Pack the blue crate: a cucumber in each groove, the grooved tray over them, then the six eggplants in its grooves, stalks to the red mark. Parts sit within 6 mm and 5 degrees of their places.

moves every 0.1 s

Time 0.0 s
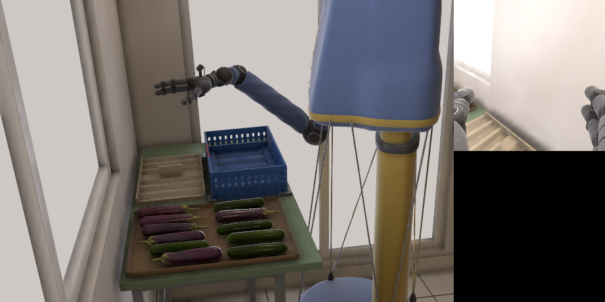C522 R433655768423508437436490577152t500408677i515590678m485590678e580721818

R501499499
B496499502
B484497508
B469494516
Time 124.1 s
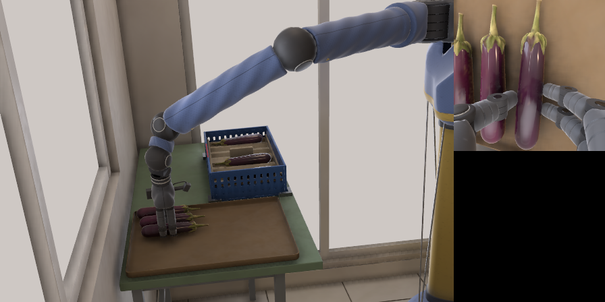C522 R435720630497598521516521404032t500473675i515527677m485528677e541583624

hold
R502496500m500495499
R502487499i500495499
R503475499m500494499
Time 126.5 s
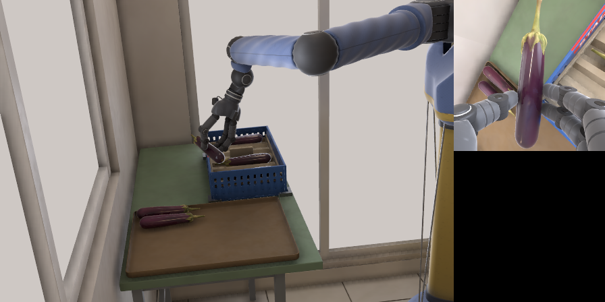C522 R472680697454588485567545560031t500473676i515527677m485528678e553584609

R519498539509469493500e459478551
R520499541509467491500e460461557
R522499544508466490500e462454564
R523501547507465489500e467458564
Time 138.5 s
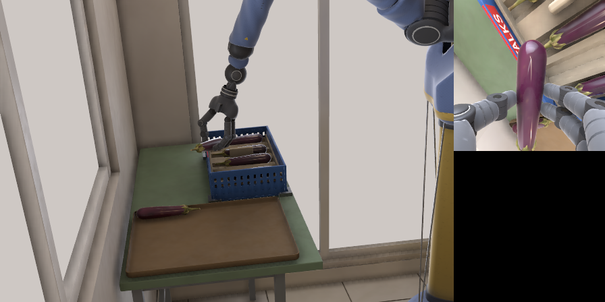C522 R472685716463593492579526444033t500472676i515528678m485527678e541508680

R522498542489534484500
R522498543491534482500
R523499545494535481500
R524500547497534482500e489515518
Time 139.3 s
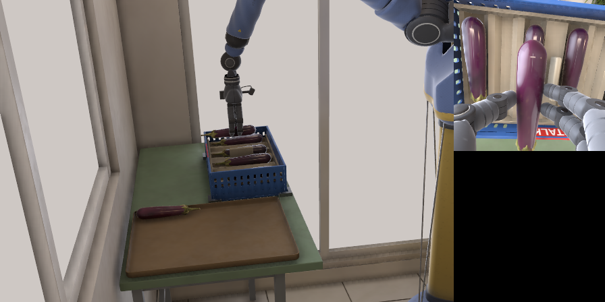C522 R493688754500600495510495401033t500472676i515528678m485527678e536513702

R521517537
R515519525
R508512512
R503503504
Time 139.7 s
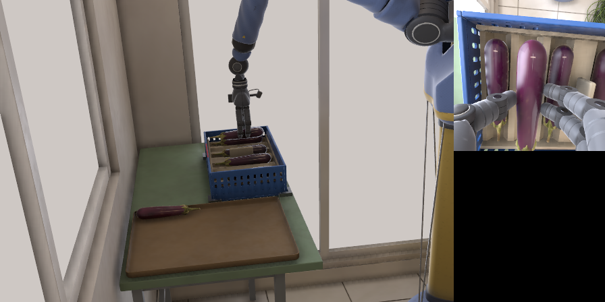C522 R500695766501600495510495401033t500472676i515528678m485527678e532521708

Ri500493498m500494498
hold
R502499500
R503506501
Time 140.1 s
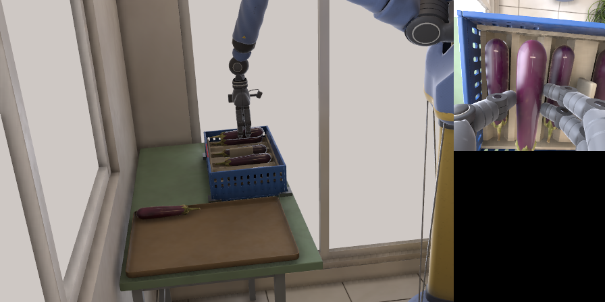C522 R500696766501600495510495401033t500472676i515528678m485526678e532521708

R504514501500501501500
R504518500
R503518500
R502514500500500501500
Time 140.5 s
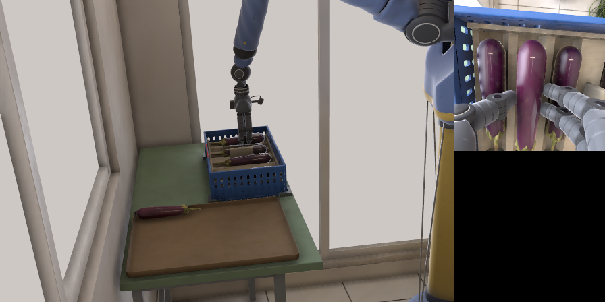C522 R501702766500600495509495401033t500472676i515528678m485526678e530526710

R502509501
R501503501
hold
hold
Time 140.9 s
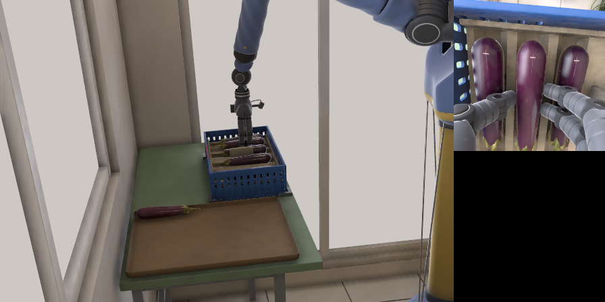C522 R501706766499600495509495401033t500472676i515528678m485526678e529528711

R501499500t500505499i500496499m500496499
Rt500502500i500498500m500499500
Rt500499500i500501500m500501500
Rt500498500i500502500m500502500
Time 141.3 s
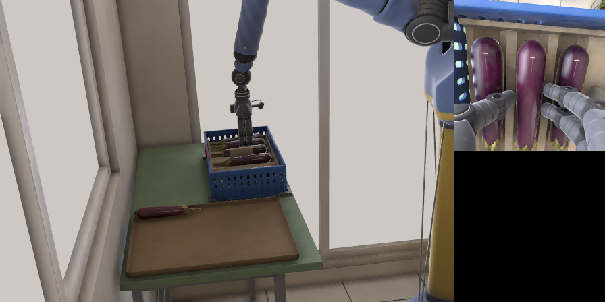C522 R501706766499600495509495401035t500470676i515528678m485527678e529528711

Rm500502500
Rm500502500
R502496501i500501500m500502500
R501484500500500501500
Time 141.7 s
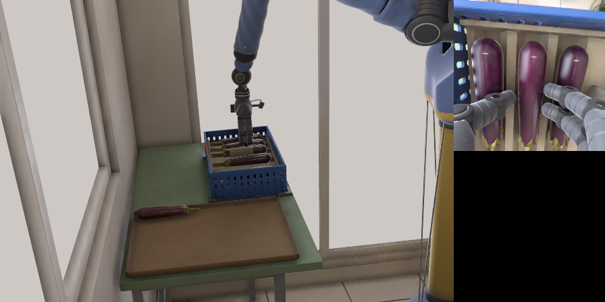C522 R501705766499600495509495401038t500469676i515530678m485529678e529527711

R499472497500500502500e505489487
R494466489500500505500t500499500i500501500e505488475
R490469480500500508500t500497500i500503500m500503500e507485475
R482474470501500512500t500496500i500504500m500504500
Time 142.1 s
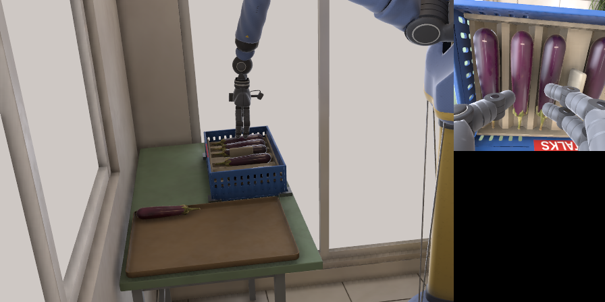C522 R497692760490599496509497400041t500468676i515531678m485531678e532520701

R477480462501500514500
R473485457501500516500
R472490456501500517500
R472494456501500516500
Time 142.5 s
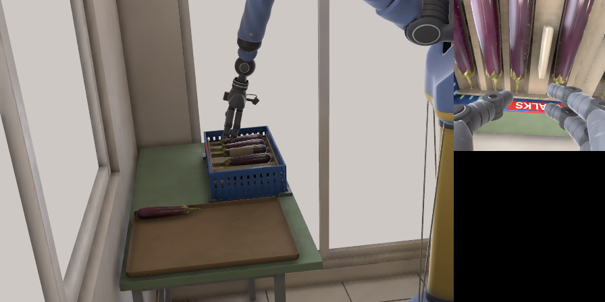C522 R484687741467594498509501400046t500465676i515534678m485534678e538511691

R472497455501500515500e503499485
R471499454502500513500e502502484
R472501455502501511500e500506480
R471501454503501508500e499509476
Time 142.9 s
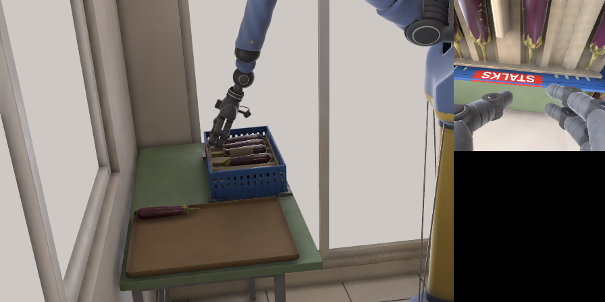C522 R472687724453588501508505400046t500465676i515534678m485534678e540510682

R471503454503501505500
R470504455503501501500
R470504455504501497500
R470505455504501493500e497517475
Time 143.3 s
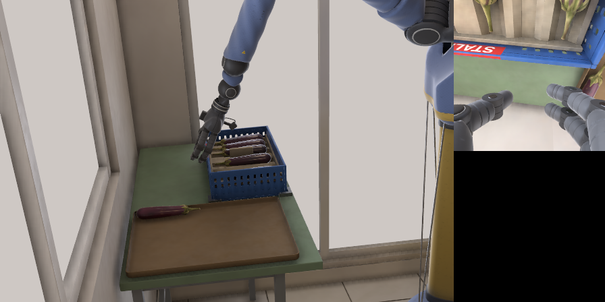C522 R457690702453588507507511401046t500465676i515534678m485534678e541514670

R470506455505501491500e494520479
R469507455505501488500
R469507455505501486500
R469509455504501485500
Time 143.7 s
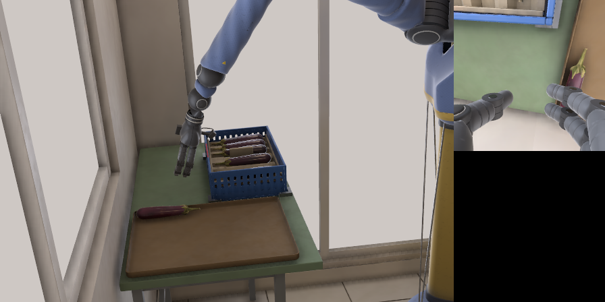C522 R443694683470594514508517402046t500465676i515534678m485534678e539522660

R469510456504500484500
R470511458504500485500
R472513460503500486500
R477514466502500489500
